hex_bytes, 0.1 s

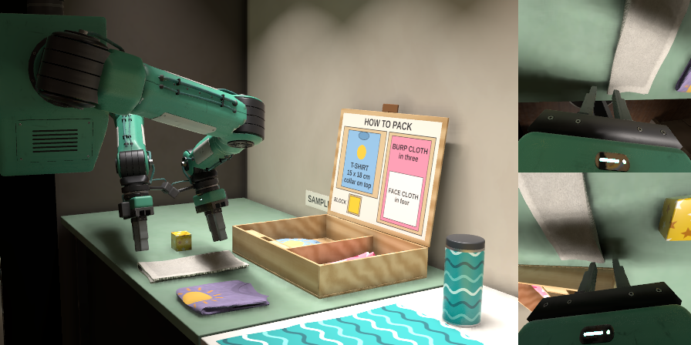R -104 439 1705, 26 95 -17, -47 28 84, 30. L -293 439 1603, 13 96 -24, 46 -27 -85, 30. Base. Camera 493, 0 15 99, 100 0 0

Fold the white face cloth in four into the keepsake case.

7FB7E47C37C97F580BB948038207C083B802802B96800800800
